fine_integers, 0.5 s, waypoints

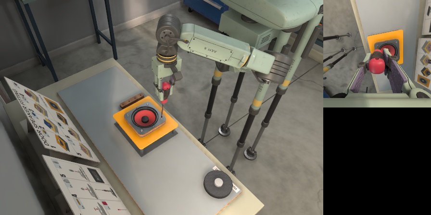R 642 50 247, 4 0 -100, 98 -18 4, 28. Base. Camera 1057 568 921, -40 -52 -75, -79 61 0
64166,5026,24674,23998,19907,518,2844,0,0,0

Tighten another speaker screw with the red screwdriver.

64113,4974,24004,26855,15795,759,1946,-8,-11,2
